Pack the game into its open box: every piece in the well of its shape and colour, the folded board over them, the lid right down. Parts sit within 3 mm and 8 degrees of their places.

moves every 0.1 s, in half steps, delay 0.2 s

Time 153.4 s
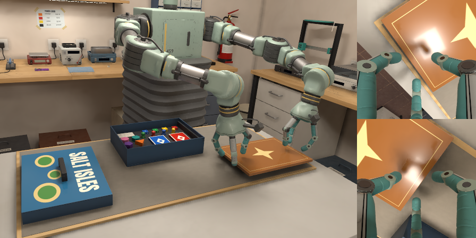C521 R552611471521597511414524455060t500462647i533519646m467519647e474539486 L610612500478597489414476456059t500538647i533481647m467481646e602540574

R507506507 L489504501
R510500509 L484500499
R513498512 L483498498
R513496512 L481496497
R512496511i500499500 L483496498
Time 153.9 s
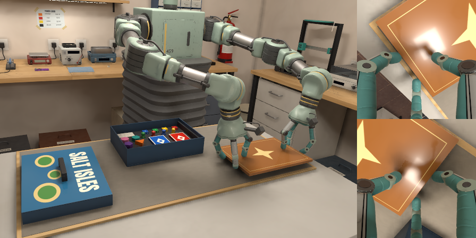C521 R554614471521597511414523455060t500462647i533519646m467519647e475541487 L609614499479597489414476456060t500538647i533481647m467481646e601542573

R509498508500500497500
Ri500496500m500496500 Li500504500m500504501
R505498507i500494500m500495499 Li500505500m500506501
Rm500494499 Li500506500
Ri500493500m500493499 Li500507500m501507500
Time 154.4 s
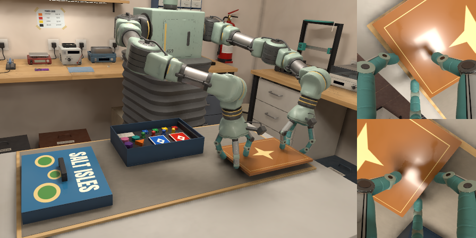C521 R555614472521597510413524456063t500462647i533523647m467523647e477541488 L608614498479597489414476456063t500538647i533477647m467477647e600542572

R503488508i500492500m500492500 L489490501i500508500m500508500
R502472507i500492500m500492500 L487474502i500509499m500509499
R493450510i500491500m500491500 L478452504m500509499
R478428513 L462428506i499509499m500510499
R456422517i500490499m501490499 L435420509i499509499m500510499
R429428519 L410428511i499510499
R408446522i500490499m501490499 L389446513m500510499
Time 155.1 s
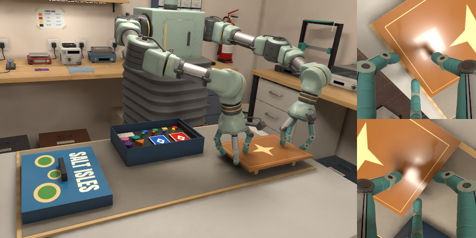C521 R554609472521597510413523456062t500462647i533522647m467522647e474538486 L607609499479597489414477455062t500538647i533479647m467478647e603538574

R395466524i500490499m501489499 L375466514i499510499e504498504
R389480524i500489499 L369482514i499510499m500511498e499506501
R388488523m500489499 L368490516i499511499
R387492525i499489498m500488499 L366494517m500512498
R387494525i499489498 L366494517
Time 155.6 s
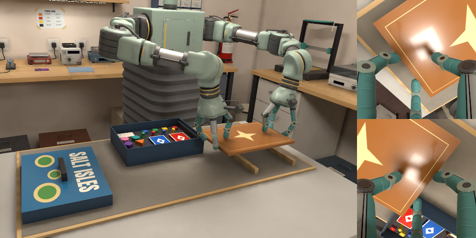C521 R535599474521597510413523456061t500462647i533521647m467521647e454531482 L588599501480597489414477455061t500538647i533479647m467479647e607534578

R388494526i499488498 L365494516i499511499
R388494526m501488498 L365494516m501512499
R388492526 L365496516i499512498
R389492524m501487498 L366496517m501513498
R389492524 L366494517
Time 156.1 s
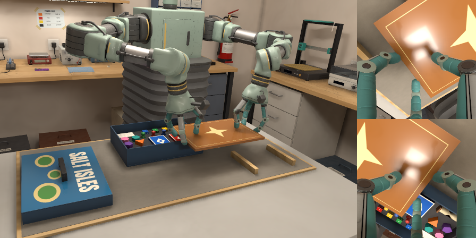C521 R511599477521597510413523456061t500462647i533520647m467521647e430530484 L564599504480597489414477455061t500538647i533480647m467479646e605534576

R389494524i500488498 L368494516m501514498
R389494524 L368494516i499513498
R391494526i500487498m501486498 L368494516
R394494526 L371496516
R397496526 L375496514
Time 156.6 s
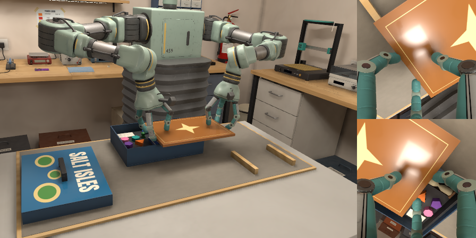C521 R487599480521597510413523456061t500462647i533520646m467520647e407530492 L540599508480597489414477455060t500538647i533480646m467480646e597536568

R412500523i499487499 L389500513m501514499
R433506521m501485498 L410504511
R460506518 L437506508m502515498
L460504502497500503500i499514499
hold
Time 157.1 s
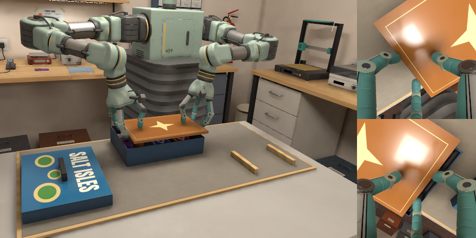C521 R466599483521597510413524456061t500462647i533520647m467520647e389530504 L519600511480597489414477455061t500538647i533480646m467480647e587537560

R508496509i499486498m501484498 L486496498
Li499514498
hold
Rm501484498
R510500509 Lm502516498
